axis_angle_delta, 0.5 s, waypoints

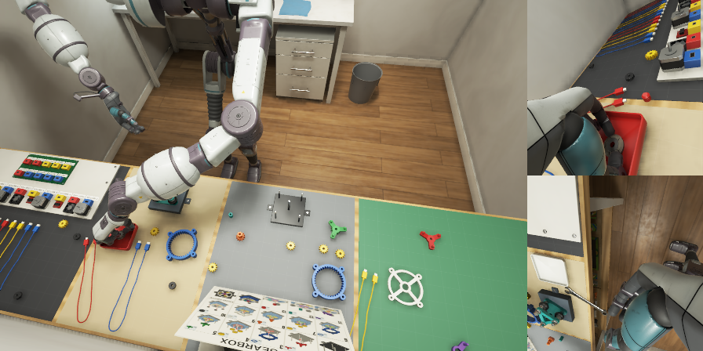R 408 -262 132, 45 89 -5, -3 -4 -100, 22, tips 21 37 154, 30 79 154, 6 79 154. L 834 -192 7, -1 1 -100, -70 71 1, 15, tips 24 -33 134, 26 -81 135, 9 -55 79. Base. Camera 1069 439 984, -51 -13 -85, -18 98 -4

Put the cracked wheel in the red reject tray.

right position: 0.0 0.0 0.0; gripper: 2.3; thumb: 0.0 0.0 0.0; index: 0.0 0.0 0.0
left position: 0.0 0.0 1.2; gripper: 1.7; thumb: 0.0 0.1 0.0; index: 0.0 -0.2 0.0; middle: 0.0 0.0 0.0
base: 0.0 0.0 0.0
